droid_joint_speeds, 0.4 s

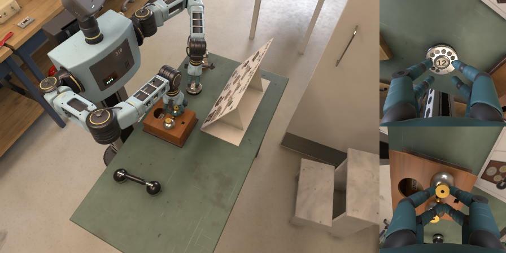R joints 97 5 -96 99 -84 83 -114, 359 71 975, 0 0 -100, 89 46 0, 19, tips 19 -18 130, 19 17 131, -19 5 127, -19 -6 127. L joints 93 90 -104 140 -92 83 -4, 292 278 930, -10 -8 -99, 58 -81 1, 34, tips 18 25 131, 19 -25 131, -19 -25 131, -19 25 131. Torso joints 710. Base. Camera 877 -399 1953, -36 39 -85, 78 62 -5

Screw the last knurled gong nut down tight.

[0.07, -0.06, -0.05, 0.08, 0.06, -0.06, 2.32, 0.96, 0.000, 0.000, 0.000, 0.000, -0.004, -0.001, 0.000, 0.000, 0.000, 0.000, 0.000, 0.003, 0.00, 0.00, 0.00, 0.00, 0.00, 0.00, 0.00, 0.69, 0.000, 0.000, 0.000, 0.000, 0.000, 0.000, 0.000, 0.000, 0.000, 0.000, 0.000, 0.000, 0.001, 0.000, 0.000, 0.000]
